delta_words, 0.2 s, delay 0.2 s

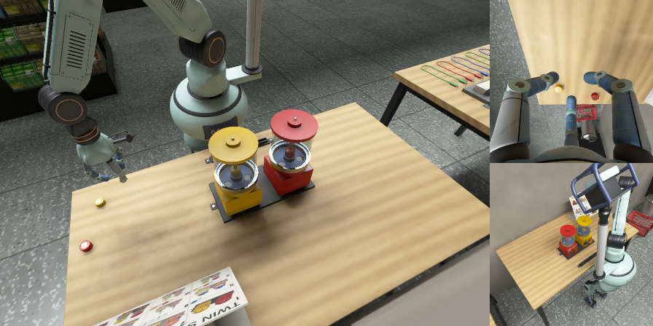R -404 549 440, 2 100 0, -13 1 -99, 45, tips 0 -31 147, 26 15 146, -26 15 147. Base. Camera 718, -2 76 65, 100 3 0

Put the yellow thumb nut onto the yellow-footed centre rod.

R left 90 down 64 near 2 tipleft 1 open 1t500500500i500500500m500500500 B500500500
